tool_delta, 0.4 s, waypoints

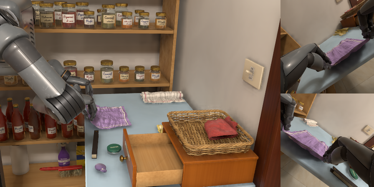R -198 566 1180, 29 94 17, 90 -33 28, 0, tips 15 40 125, 24 51 125, 6 51 126, -13 48 121. L -239 564 1360, 34 94 -7, -94 33 -10, 0, tips 15 -39 125, 24 -51 125, 6 -51 125, -13 -48 121. Base. Camera 630, 1 36 93, 100 -4 0

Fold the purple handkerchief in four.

R498540488528500503500t503515495i499492497m500495497r499500500 L499461489471500498500t503483494i499509497m500505497r499499500 B500500500
